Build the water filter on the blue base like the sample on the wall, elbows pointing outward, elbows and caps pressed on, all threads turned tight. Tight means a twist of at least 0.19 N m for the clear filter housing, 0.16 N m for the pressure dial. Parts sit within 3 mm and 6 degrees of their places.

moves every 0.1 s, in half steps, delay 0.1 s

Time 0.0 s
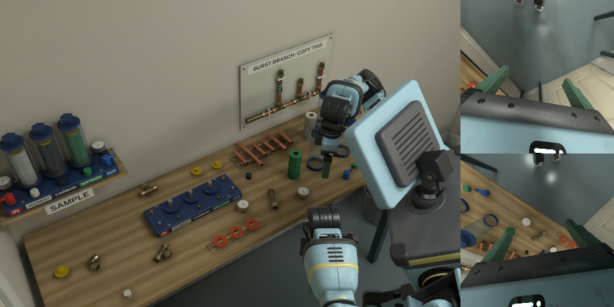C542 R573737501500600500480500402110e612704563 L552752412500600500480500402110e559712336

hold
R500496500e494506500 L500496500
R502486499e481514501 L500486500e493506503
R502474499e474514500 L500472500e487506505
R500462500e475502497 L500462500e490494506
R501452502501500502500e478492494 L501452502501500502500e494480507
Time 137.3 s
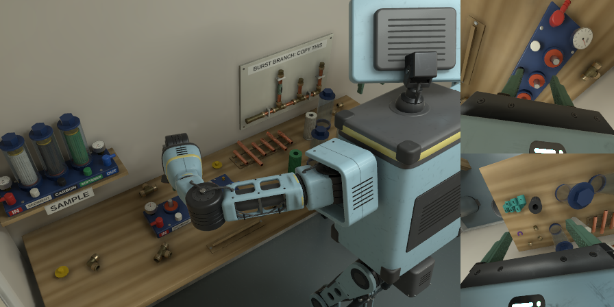C542 R634733603500600500416500446110e708689584 L460768503499600500417499556056e481705429

L612508519501464497500
L611508521501464497500
L612508521501464497500
L612508519500464500500
L612506519500464500500
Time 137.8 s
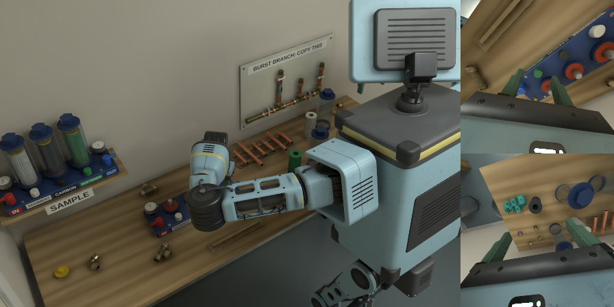C542 R634733603500600500416500446110e708689584 L490771508499600500403499525056e481708433

L612506519501464497500e498514546
L612506519501464497500
L610506520500464500500
L610506520500464500500
L612508519501464497500
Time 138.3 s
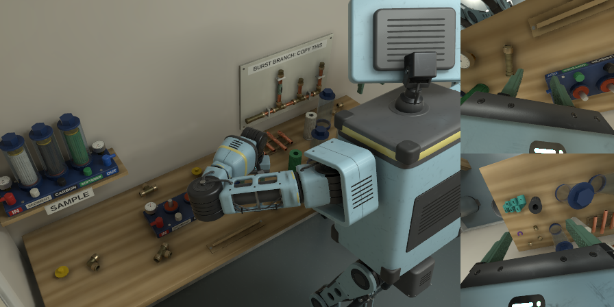C542 R634733603500600500416500446110e708689585 L520772513499600499400499492056e482714449

L612508519501464497500e520532585
L610506520499462498500e527532593
L609506518500464500500e536536593
L602508516500466500500e543538588
L590508515499470498500e543536578
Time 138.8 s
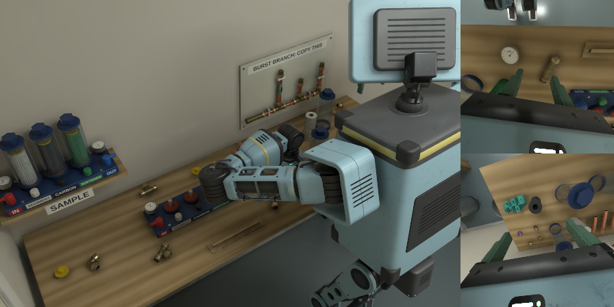C542 R634733604500600500416500446110e708689584 L550774517499600499408499460056e490723473

L567518511499478498500e537534554
L544528506502486499500e527530528
L520530502
L506530500
L500518500
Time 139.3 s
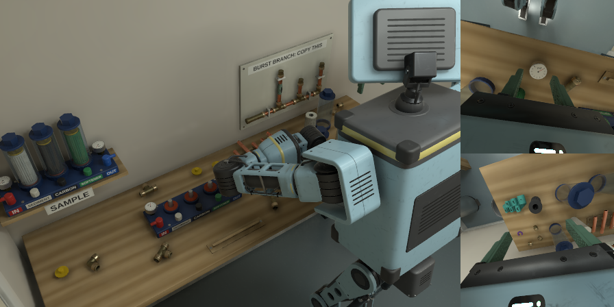C542 R634733603500600500416500446110e708689585 L563780519500600500416500446056e497731481

L498510501
hold
L500502500
hold
hold
hold
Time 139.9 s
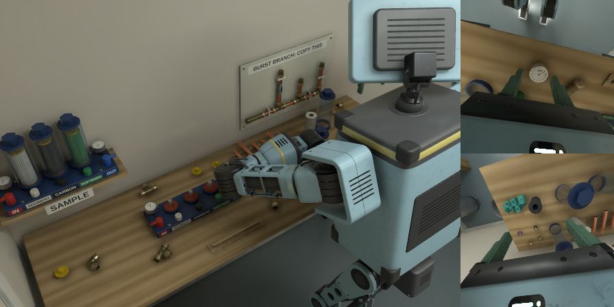C542 R634733604500600500416500446110e708689585 L563783520500600500415500447056e497731480

L496518500
L491536499
L494542500
L497536499
L500522500
